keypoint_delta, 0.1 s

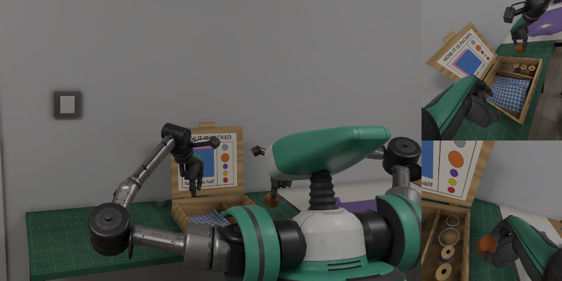R 256 618 1513, -9 100 3, 13 -1 99, 23, tips 15 20 124, 15 73 125, 6 44 65, -10 41 58, -21 40 53. L -2 551 1352, 12 99 -3, -25 0 -97, 22, tips 15 -21 124, 15 -73 125, 7 -43 74, -10 -40 66, -21 -39 60. Base. Camera 1502, 2 28 96, 100 -8 0

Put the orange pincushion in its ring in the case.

R451488505501500516501501486t501514498i502486497m500501498r499501499l500500499 L500500500t500500500i500500500m500500499l500500500 B500500500
